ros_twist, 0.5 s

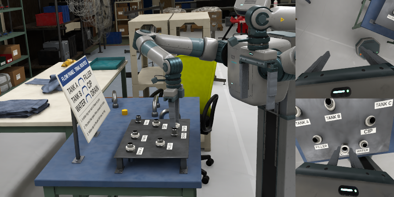R 483 23 122, 0 0 -100, -71 -71 0, 37. L 422 531 350, 0 0 -100, 0 -100 0, 128. Base. Camera 1170 1548 725, -33 -90 -28, -93 36 -5

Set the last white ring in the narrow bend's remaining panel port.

right_twist: {linear: {x: -0.001, y: -0.001, z: -0.055}, angular: {x: 0.00, y: 0.00, z: 0.00}}
right_gripper: {position: 0.031}
left_twist: {linear: {x: 0.000, y: 0.000, z: 0.000}, angular: {x: 0.00, y: 0.00, z: 0.00}}
left_gripper: {position: 0.128}
cmd_vel: {linear: {x: 0.000, y: 0.000}, angular: {z: 0.000}}
